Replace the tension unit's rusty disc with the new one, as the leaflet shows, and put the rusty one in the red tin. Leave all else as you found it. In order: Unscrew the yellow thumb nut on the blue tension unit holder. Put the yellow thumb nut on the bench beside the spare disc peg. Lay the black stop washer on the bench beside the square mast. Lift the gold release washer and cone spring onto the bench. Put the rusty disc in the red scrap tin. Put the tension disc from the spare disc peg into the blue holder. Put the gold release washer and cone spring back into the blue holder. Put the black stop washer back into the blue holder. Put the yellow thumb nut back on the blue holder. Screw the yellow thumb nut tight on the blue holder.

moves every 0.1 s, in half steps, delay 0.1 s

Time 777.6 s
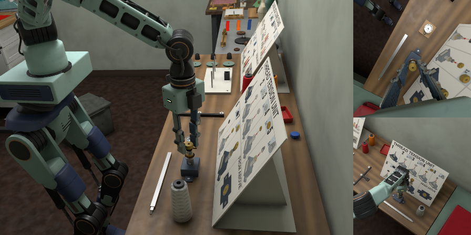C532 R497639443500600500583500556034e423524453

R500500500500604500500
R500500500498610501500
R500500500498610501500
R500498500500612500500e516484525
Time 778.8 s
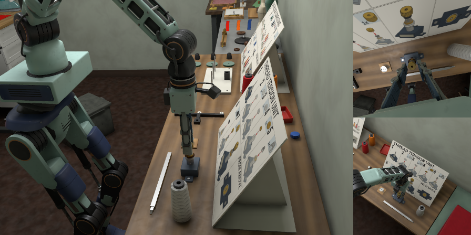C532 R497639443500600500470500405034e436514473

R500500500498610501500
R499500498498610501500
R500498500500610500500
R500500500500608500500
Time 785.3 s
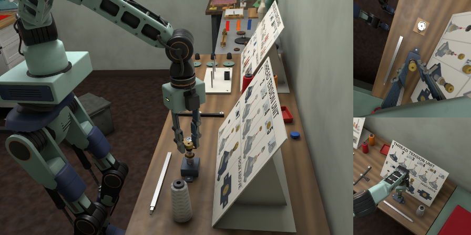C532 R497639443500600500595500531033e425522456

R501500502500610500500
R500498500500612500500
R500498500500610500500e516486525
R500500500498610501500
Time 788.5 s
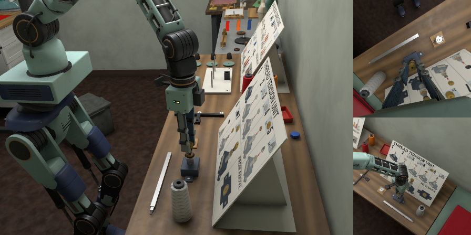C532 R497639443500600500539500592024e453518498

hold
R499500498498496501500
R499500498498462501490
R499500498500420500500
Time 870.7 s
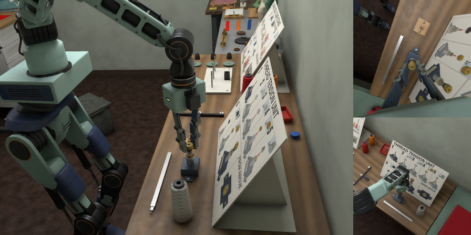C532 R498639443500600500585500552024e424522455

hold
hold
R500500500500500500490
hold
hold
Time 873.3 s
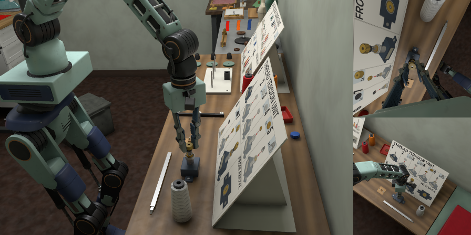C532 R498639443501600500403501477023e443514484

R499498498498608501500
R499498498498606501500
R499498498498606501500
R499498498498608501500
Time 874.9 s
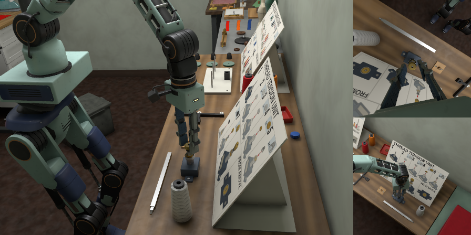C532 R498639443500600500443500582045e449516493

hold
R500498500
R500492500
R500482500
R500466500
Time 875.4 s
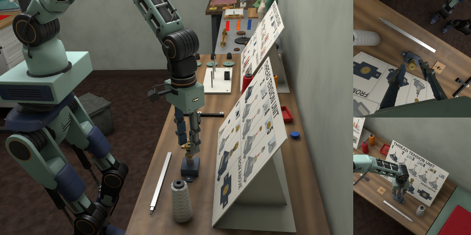C532 R498638443500600500443500582045e449515493

R498454501496496498500
R492452506492486493500
R484454512490478490500
R476460515487474490500
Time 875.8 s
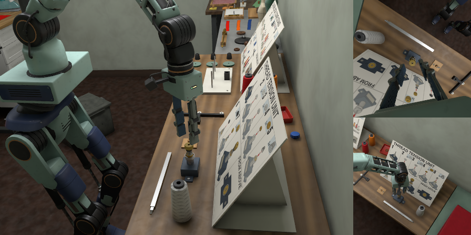C532 R496628444504600497437505578045e442506497

R472468519487472490500
R467474522487472490500
R463478525486474488500
R463480525486474488500
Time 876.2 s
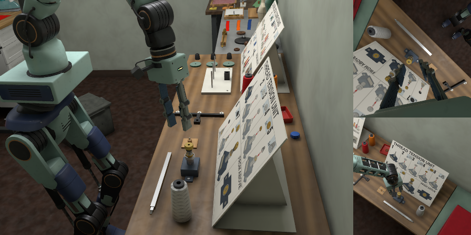C532 R490622448515598488424519562045e429495502

R463480525487474490500
R464482522488476491500
R468484521490480493500
R476490515495490496500
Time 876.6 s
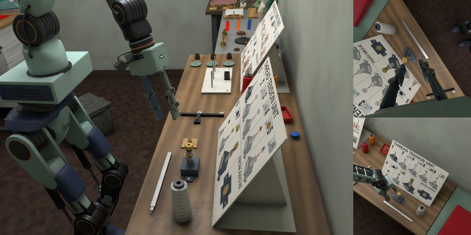C532 R482618453526595482416531545045e416488505

R487494510499496498500
R495498504
R498500501
hold
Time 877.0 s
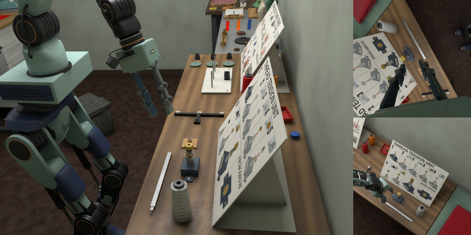C532 R479616455528594482415533541045e413487506

hold
hold
hold
hold
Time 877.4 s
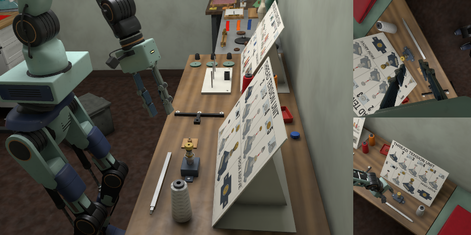C532 R479616455528594482415533541045e414487506

hold
hold
hold
hold
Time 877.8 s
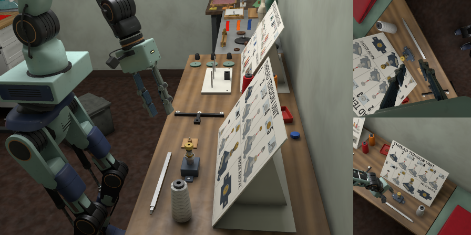C532 R479616455528594482415533541045e414487506

done
